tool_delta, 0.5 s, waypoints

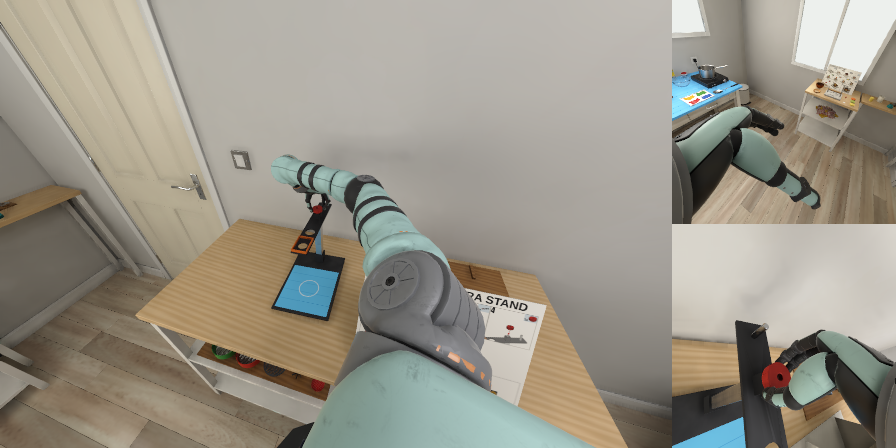R -67 449 687, 0 100 0, 88 0 47, 29, tips 13 18 104, 19 60 106, 4 60 106. L -531 125 -130, -36 65 67, 82 -13 56, 81, tips 13 10 103, 18 -89 104, 3 -89 105. Base. Head -60 37. Camera 727, 0 60 80, 100 0 0

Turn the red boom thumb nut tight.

R500500499500500479503t500498500i500501500m500501500 L499499499500500500500 B500500500
